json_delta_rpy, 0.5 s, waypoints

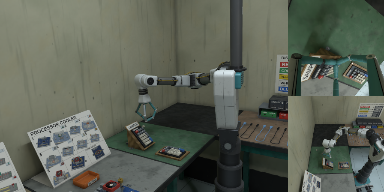R 545 -228 124, -8 1 -100, -98 19 8, 0, tips 0 -5 167, 5 3 167, -6 3 167. Base. Camera -156 1266 724, 42 -88 -24, -91 -42 -6

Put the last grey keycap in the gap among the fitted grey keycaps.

{"arm": {"position": {"x": 116.3, "y": -5.6, "z": -16.0}, "rotation": {"roll": -0.7, "pitch": 1.9, "yaw": -4.0}, "thumb": {"thumb_x": 0.0, "thumb_y": 1.7, "thumb_z": -0.6}, "index": {"index_x": -3.0, "index_y": -2.0, "index_z": -1.5}, "middle": {"middle_x": 3.1, "middle_y": -1.4, "middle_z": -1.5}}, "base": {"forward": 0.0, "left": 0.3, "turn_left": 0.0}}
